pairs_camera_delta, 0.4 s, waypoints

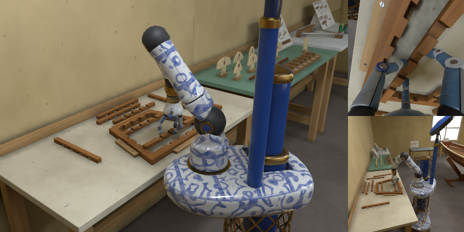R -2 70 1652, 0 90 43, -79 -26 56, 61, tips 0 -6 145, 47 27 146, -48 27 146. Base. Camera 791, -1 -91 -42

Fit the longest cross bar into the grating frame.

position x=-1 y=+5 z=+3 rotation rx=-2.1 ry=+1.0 rz=-2.1 grip=-15 thumb thumb_x=+0 thumb_y=+11 thumb_z=-6 index index_x=-6 index_y=-10 index_z=+0 middle middle_x=+6 middle_y=-9 middle_z=-1 | base forward=+0 left=+0 turn_left=+0.0
